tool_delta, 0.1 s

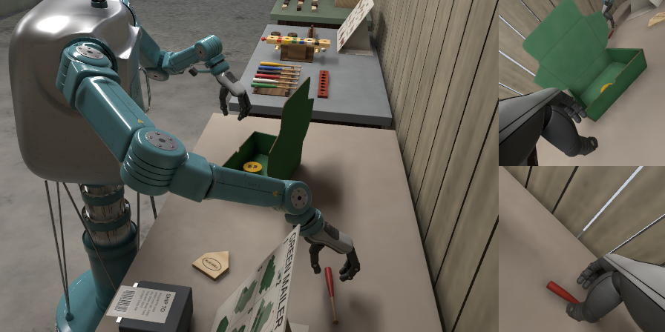R 199 723 729, 0 100 0, 99 0 -16, 40, tips 15 20 124, 21 74 125, 4 75 126. L -35 646 1351, -1 100 1, -87 -1 48, 40, tips 15 -19 124, 21 -75 126, 4 -74 125. Base. Camera 777, 1 53 85, 100 -3 0

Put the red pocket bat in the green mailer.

R500501520500500500494t500507500i500496500m500497499 L500500500500500500499t500500500i501500500m500500500 B500500500
